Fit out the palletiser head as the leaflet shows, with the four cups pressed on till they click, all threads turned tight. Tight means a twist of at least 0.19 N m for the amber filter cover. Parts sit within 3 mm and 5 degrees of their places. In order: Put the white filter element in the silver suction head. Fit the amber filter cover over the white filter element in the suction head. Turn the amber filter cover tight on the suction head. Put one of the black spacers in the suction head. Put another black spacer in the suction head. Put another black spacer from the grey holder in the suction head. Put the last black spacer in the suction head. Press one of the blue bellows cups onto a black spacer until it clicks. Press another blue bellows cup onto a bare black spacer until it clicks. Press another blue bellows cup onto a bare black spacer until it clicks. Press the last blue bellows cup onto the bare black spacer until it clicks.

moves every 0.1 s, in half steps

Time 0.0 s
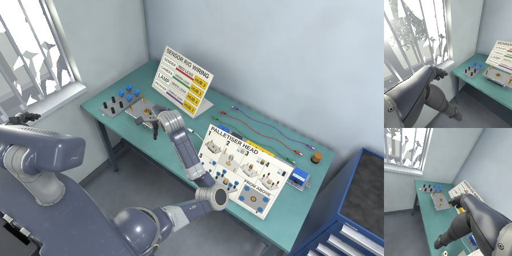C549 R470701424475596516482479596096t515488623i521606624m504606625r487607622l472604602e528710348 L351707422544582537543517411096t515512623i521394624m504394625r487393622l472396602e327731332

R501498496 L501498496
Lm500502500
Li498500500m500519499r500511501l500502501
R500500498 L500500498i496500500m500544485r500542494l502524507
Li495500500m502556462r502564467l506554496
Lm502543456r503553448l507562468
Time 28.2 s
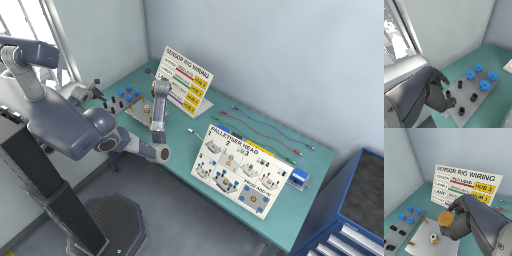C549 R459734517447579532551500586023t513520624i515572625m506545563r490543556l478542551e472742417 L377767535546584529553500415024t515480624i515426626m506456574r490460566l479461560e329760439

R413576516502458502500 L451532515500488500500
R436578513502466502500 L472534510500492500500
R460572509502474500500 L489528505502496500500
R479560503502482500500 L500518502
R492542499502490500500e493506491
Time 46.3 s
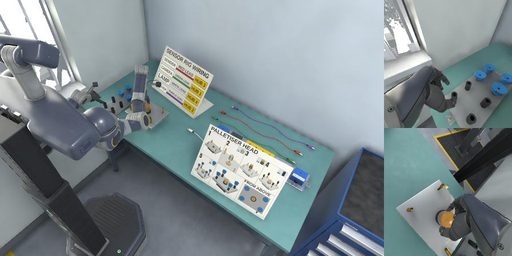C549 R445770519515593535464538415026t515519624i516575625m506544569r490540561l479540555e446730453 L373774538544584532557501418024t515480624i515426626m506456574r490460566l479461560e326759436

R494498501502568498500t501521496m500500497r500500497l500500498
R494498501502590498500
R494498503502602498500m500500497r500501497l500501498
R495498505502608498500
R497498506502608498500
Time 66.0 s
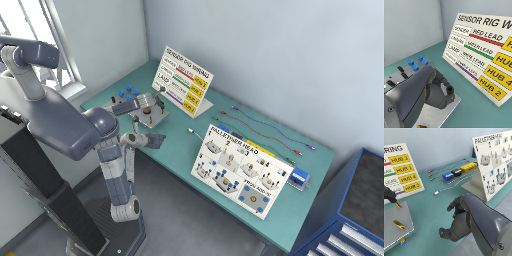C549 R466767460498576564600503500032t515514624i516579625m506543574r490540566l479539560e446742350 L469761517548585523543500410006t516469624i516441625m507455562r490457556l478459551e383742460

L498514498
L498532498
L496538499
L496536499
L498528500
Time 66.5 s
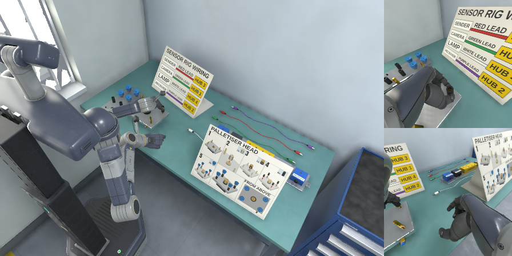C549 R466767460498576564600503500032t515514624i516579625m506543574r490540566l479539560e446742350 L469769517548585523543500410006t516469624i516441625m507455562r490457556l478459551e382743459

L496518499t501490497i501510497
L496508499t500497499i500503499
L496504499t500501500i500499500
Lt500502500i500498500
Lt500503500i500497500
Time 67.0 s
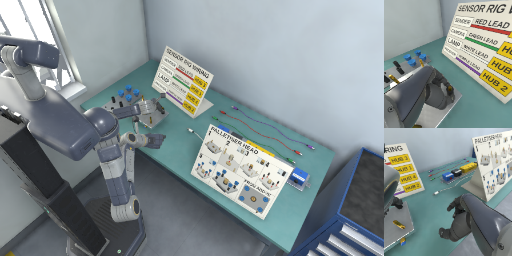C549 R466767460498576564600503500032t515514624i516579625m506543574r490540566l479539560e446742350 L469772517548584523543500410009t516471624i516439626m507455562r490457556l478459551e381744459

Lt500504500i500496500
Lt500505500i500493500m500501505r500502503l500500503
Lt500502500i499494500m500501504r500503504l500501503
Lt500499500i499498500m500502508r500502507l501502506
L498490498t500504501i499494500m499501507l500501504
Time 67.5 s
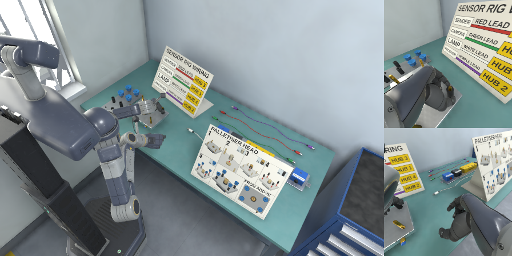C549 R466767460498576564600503500032t515514624i516579625m506543574r490540566l479539560e446742350 L469772517548585523543500410016t515475624i515432626m507456567r490460560l478460554e381744459

L498476498m499500506r500500504l500500503
L490458501t500505500r500500502l500500502
L480442501m500499502r500500502
L451444503r500500502
L418460507l501500501
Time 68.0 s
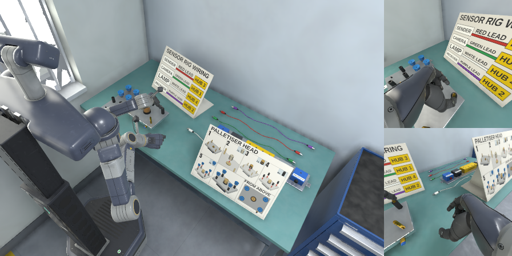C549 R466767460498576565600503500032t515514624i516579625m506543574r490540566l479539560e446742350 L464761518549584523543500410023t515480624i515427626m506456573r490460565l478460558e379745459

L398478510
L391488511
L391494511l500501501
L394498509
L394502509
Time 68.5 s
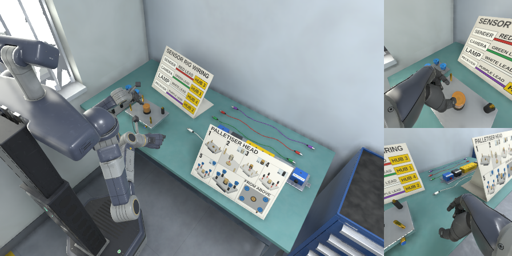C549 R466767460498576565600503500032t515514624i516579625m506543574r490540566l479539560e446742350 L435757520549584522543499410023t515480624i515426626m506456574r490460566l479461560e361755456

L393504511
L393508511
L393512511
L393516511
L395520512502500500500
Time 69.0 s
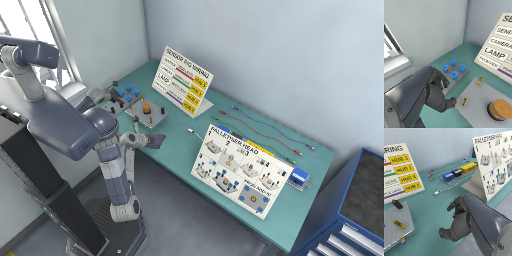C549 R466767460498576564600503500032t515514624i516579625m506543574r490540566l479539560e446742350 L406760524549584522543500410023t515480624i515426626m506456574r490460566l479461560e340760448

L404526511
L413534512
L436540511
L464544509
L487540506
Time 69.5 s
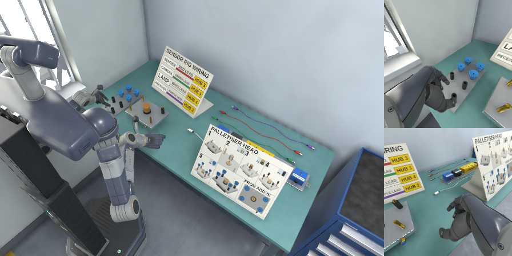C549 R466767460498576564600503500032t515514624i516579625m506543574r490540566l479539560e446742350 L386770527549584523542500409023t515480624i515426626m506456574r490460566l479461560e325759437

L500530502
L502518500
hold
hold
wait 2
L500498498
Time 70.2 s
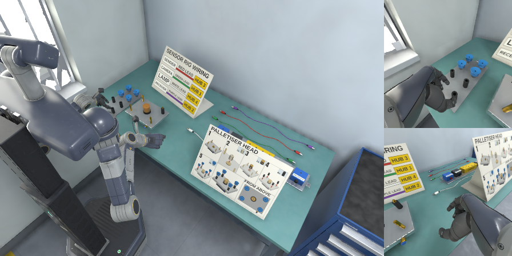C549 R466767460498576564600503500032t515514624i516579625m506543574r490540566l479539560e446742350 L386775528548584523543500410023t515480624i515426626m506456574r490460566l479461560e323759436

L502498498
hold
hold
L498502500
L502514502500500498500
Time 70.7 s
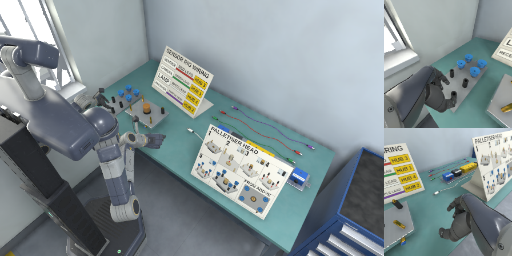C549 R466767460498576564600503500032t515514624i516579625m506543574r490540566l479539560e446742350 L387775527548584523543500409023t515480624i515426626m506456574r490460566l479461560e323759436

L507526505t500496500i500505500
L511538506t500497500i500504499
L511544506t500492499i501509498m500500498r500500498l500499498
L508536503t500496500i500505500m500500501r500501500l500499500
L504522501i500502500m500500501r500500501
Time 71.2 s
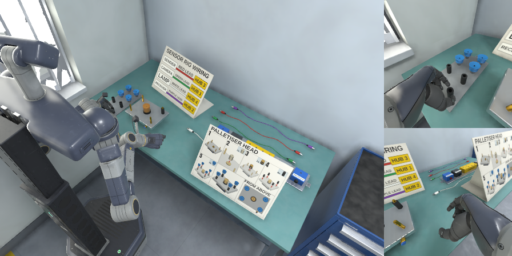C549 R466767460498576564600503500032t515514624i516579625m506543574r490540566l479539560e446742350 L390785529549584523543500410014t515473624i516434624m506456573r490460565l478461559e323759436

L500510500t499498501i499501501r500500501l500500501
Lt500497500i500504500
Lt500496500i500503500
Lt500495500i500505500
Li500504500
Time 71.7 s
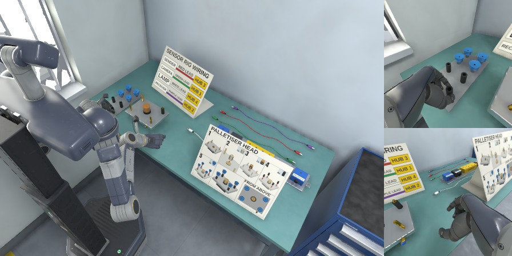C549 R466767460498576564600503500032t515514624i516579625m506543574r490540566l479539560e446742350 L390786529549584523543500410008t515470624i515437625m506456574r490460566l478460560e323759436

Lt500496500i500504500
Lt500498499
Lt500492497i501508497m500500498r500500498l501500498
L500498498t501487496i502513496m500500497r500500497
L500486498t501486496i502513495l501500497
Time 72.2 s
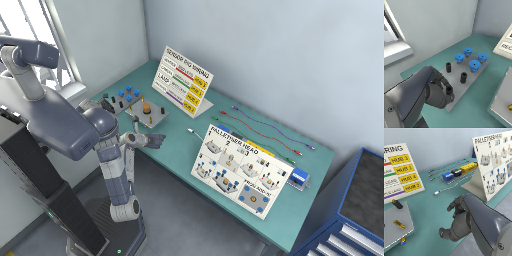C549 R466767460498576564600503500032t515514624i516579625m506543574r490540566l479539560e446742350 L390786529549584523543500410006t515468624i515439625m506456573r490460565l479460558e323759436

L500470498t502486496i502513496m500500497r500500497
L503446496500504500500m500500497r500500497l501500498
L511426493500506500500m500500497r500500497l500500498
L531422482498510500500m500500497r500500497l500500498
L555426469500514500500
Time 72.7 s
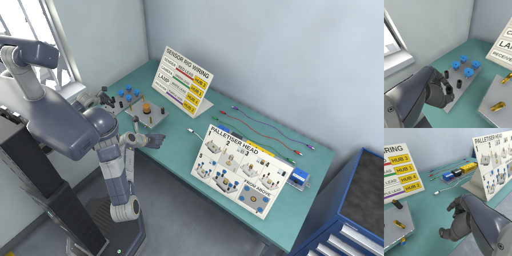C549 R466767460498576564600503500032t515514624i516579625m506543574r490540566l479539560e446742350 L394771527550584521538500408005t515468624i515439625m506456569r490460560l479460555e328760440

L572436462500518500500m500500497r500499497l500499498
L580448459500520500500
L585458457500520500500m500500497l500499498
L587466454500520500500m500500497r499499498l500499498
L588472452500522500500e554496520
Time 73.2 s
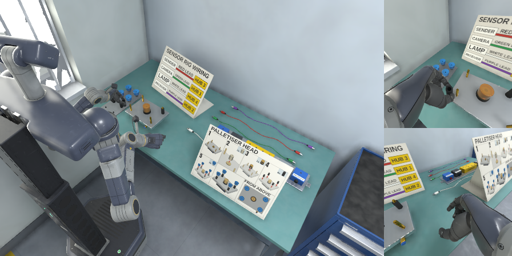C549 R466767460498576564600503500032t515514624i516579625m506543574r490540566l479539560e446742350 L416757516553584511521500402005t515468624i515439625m507456565r490459557l478459552e341760449

L589478452500522500500
L591482452498522498500m500499499r500498499
L589486454500520498500
L585492455500518500500
L576496458500514500500
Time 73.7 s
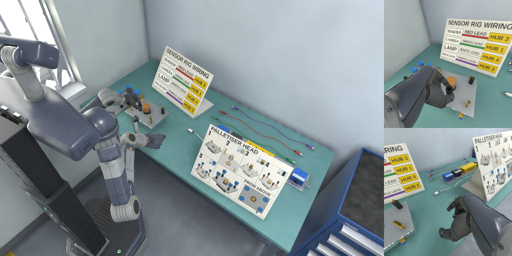C549 R466767460498576564600503500032t515514624i516579625m506543574r490540566l479539560e446742350 L442753503554584501502500400006t515468624i515439625m507455563r490457556l478459551e355758453

L564504464500510498500
L546510472500508498500
L524514485
L509516493500504500500
L500510498
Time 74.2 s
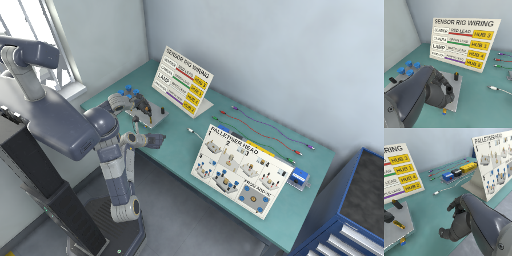C549 R466767460498576564600503500032t515514624i516579625m506543574r490540566l479539560e446742350 L453756496554584497495500400006t515468624i515439625m507455563r490457556l478459551e360756453

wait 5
L496498499
hold
hold
L496500499
L498502500500500498500
